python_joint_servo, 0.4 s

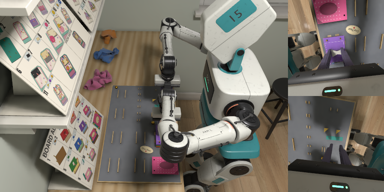R joints 97 38 -94 131 94 -86 1, 315 -117 882, 0 0 -100, -100 -1 0, 28. L joints 101 29 -104 125 93 -78 5, 326 83 856, 0 0 -100, 100 2 0, 39. Torso joints 305. Base. Camera 417 828 1863, 1 -70 -71, -100 -2 1
right.servo_j([1.691, 0.670, -1.647, 2.278, 1.640, -1.504, 0.025])
right.gripper.move(0.028)
left.servo_j([1.764, 0.514, -1.812, 2.180, 1.625, -1.358, 0.089])
left.gripper.move(0.039)
torso.move(0.305)
base.move(0.000, 0.000, 0.000)

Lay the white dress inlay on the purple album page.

right.servo_j([1.691, 0.663, -1.647, 2.266, 1.647, -1.508, 0.020])
left.servo_j([1.760, 0.513, -1.811, 2.185, 1.625, -1.355, 0.082])
left.gripper.move(0.030)
